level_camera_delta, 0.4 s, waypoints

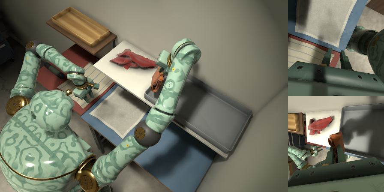R 113 667 548, -21 90 39, 90 33 -29, 10. L -251 1009 615, 15 99 -5, -49 3 -87, 27. Base. Camera 1960, 4 84 54, 100 -5 0

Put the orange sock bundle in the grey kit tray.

R507500498500505502490 L500500500499500500500
